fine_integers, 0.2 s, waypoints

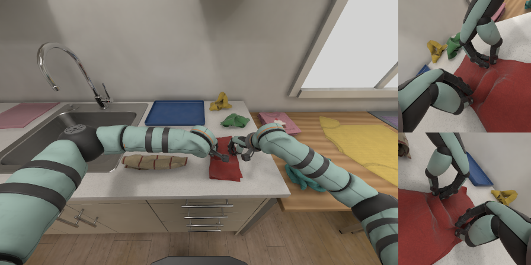R 501 -147 922, 0 7 -100, 91 41 3, 0, tips 16 36 102, 23 47 104, 3 49 104. L 494 -56 923, 1 -7 -100, -95 31 -3, 0, tips 14 -37 102, 21 -46 104, 4 -48 104. Base. Head 0 35. Camera 151 -1 1365, 73 0 -68, 0 -100 0
50082,-14651,92221,-16857,-26063,-906,0,1596,3617,10234,2350,4708,10421,327,4887,10359,49408,-5555,92321,18214,-25107,969,0,1428,-3709,10191,2140,-4647,10429,410,-4787,10359,0,0,0,0,6109

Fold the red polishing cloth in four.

50110,-14724,92538,-16851,-26041,-863,0,1668,5938,8993,1641,3152,9615,362,4117,10036,49539,-5525,92646,18215,-25092,919,0,1692,-6028,8884,1640,-2947,9629,430,-3976,10041,3,1,-1,6,6105
